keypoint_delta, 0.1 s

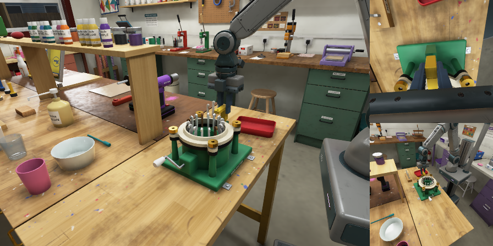R 126 302 706, 0 100 0, 78 0 -62, 19. Camera 1312, -2 44 90, 100 4 0

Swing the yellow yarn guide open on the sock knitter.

R500484500514500489486500511
